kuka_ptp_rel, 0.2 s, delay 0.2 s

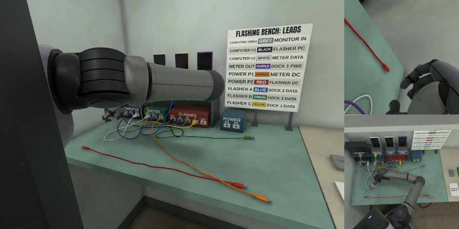R joints 62 69 113 115 -66 -59 -95, 438 -107 100, 42 25 -87, -49 87 1, 12, tips 14 22 91, 14 57 92, 5 36 62, -8 34 55. Torso joints 740. Base. Camera -314 -233 362, 94 -14 -33, -16 -99 -5

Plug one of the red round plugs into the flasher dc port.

PTP_REL {A1 -0.01, A2 0.18, A3 0.03, A4 0.24, A5 0.01, A6 0.07, A7 0.05}
GRIP(12.0)
SET_base({forward -0.5, left 0.3, turn_left 0.00})
